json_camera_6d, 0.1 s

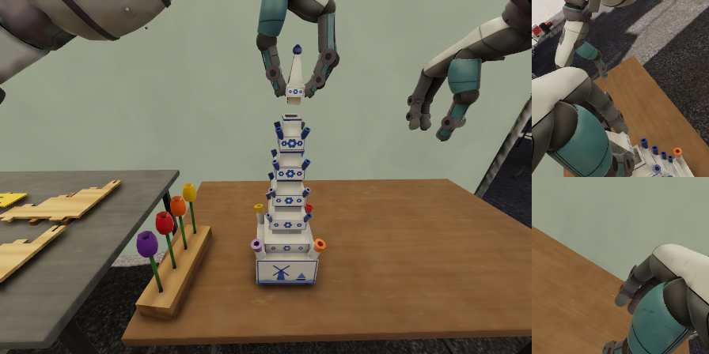R 324 -102 406, 0 88 48, 0 -48 88, 49, tips 21 23 153, 29 93 154, 6 93 154. L 46 -148 331, 0 91 42, -100 -1 1, 24, tips 21 -36 152, 29 -81 154, 6 -81 154. Head 10 28. Camera 1244, 0 -88 -47
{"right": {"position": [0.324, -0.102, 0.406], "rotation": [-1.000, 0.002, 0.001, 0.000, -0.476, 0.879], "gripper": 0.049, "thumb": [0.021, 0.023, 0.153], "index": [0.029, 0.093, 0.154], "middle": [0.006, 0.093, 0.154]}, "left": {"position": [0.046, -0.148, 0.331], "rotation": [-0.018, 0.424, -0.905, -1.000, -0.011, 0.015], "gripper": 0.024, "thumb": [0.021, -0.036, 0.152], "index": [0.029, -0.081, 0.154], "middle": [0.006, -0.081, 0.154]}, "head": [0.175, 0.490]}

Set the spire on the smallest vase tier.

{"right": {"position": [0.323, -0.102, 0.406], "rotation": [-1.000, 0.002, 0.002, 0.000, -0.476, 0.880], "gripper": 0.050, "thumb": [0.021, 0.023, 0.153], "index": [0.029, 0.093, 0.154], "middle": [0.006, 0.093, 0.154]}, "left": {"position": [0.046, -0.142, 0.334], "rotation": [-0.016, 0.421, -0.907, -1.000, -0.006, 0.015], "gripper": 0.010, "thumb": [0.023, -0.058, 0.146], "index": [0.029, -0.067, 0.150], "middle": [0.006, -0.074, 0.151]}, "head": [0.174, 0.492]}
